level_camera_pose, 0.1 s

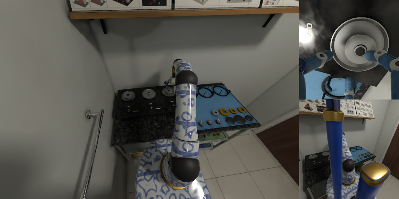R 208 631 659, 1 100 1, 3 -1 100, 63, tips 0 -41 147, 34 20 146, -34 19 147. Base. Camera 761, 0 76 65, 100 0 0
R552658415501600501503499600063t500500500i500500500m500500500 B500500500

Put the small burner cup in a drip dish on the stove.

R565657408501600500494500600064t500500499m498501500
